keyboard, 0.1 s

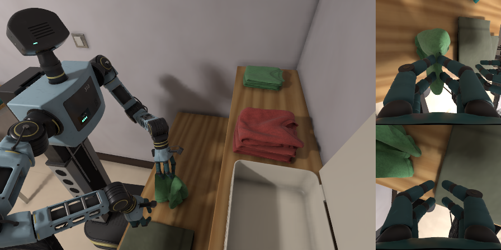R -205 800 365, 19 97 17, 4 17 -99, 12, tips 19 -14 131, 19 14 131, -19 14 131, -19 -14 131. L -121 767 523, 13 89 -44, -27 -39 -88, 0, tips 18 5 132, 19 -10 132, -19 -8 132, -19 10 131. Base. Camera 921, -3 67 74, 100 5 0

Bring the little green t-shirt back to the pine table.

R> x1 L> d1 f5 w6
